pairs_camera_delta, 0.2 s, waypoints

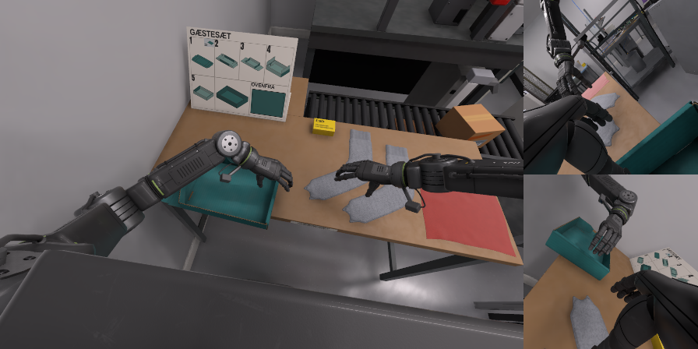R 265 33 629, -18 42 89, -86 -50 6, 81, tips 12 -11 103, 18 89 104, 3 90 105, -11 91 102, -23 88 86. L 37 36 657, 23 55 80, -94 -8 33, 75, tips 13 4 105, 18 -82 106, 4 -84 105, -11 -84 102, -24 -84 88. Base. Head 8 59. Camera 1474, 0 -52 -86

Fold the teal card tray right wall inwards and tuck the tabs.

R: position x=+0 y=+0 z=+0 rotation rx=+0.4 ry=-0.7 rz=+0.2 thumb thumb_x=+0 thumb_y=+1 thumb_z=+0 index index_x=+0 index_y=+0 index_z=+0 middle middle_x=+0 middle_y=-1 middle_z=-1 ring ring_x=+0 ring_y=+0 ring_z=+0 little little_x=+0 little_y=+0 little_z=+0 | L: position x=+1 y=+7 z=+6 rotation rx=+0.0 ry=+0.3 rz=-0.2 grip=-8 thumb thumb_x=+0 thumb_y=-4 thumb_z=+0 index index_x=+0 index_y=+4 index_z=+0 middle middle_x=+0 middle_y=+5 middle_z=+0 ring ring_x=+0 ring_y=+5 ring_z=+0 little little_x=+0 little_y=+3 little_z=+1
